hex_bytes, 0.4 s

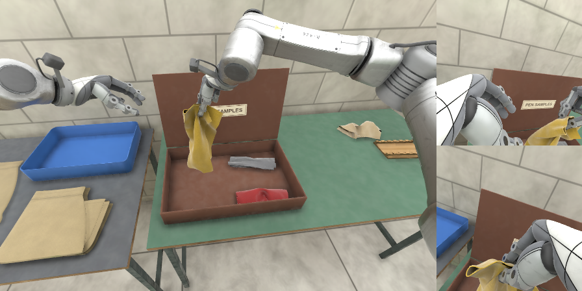R -51 326 501, -34 94 -4, -12 0 99, 0, tips 17 41 135, 25 54 136, 9 53 136, -11 46 60. L -225 282 459, 76 64 9, 12 0 -99, 41, tips 14 -23 134, 26 -79 135, 7 -79 135, -11 -43 71. Base. Camera 1510, 0 69 73, 100 0 0

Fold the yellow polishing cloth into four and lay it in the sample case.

800800800800800800FFF8008008008008008008008008008008008009688269BB8887497768FF7FD8118008007F38008007F3800800800800800800800
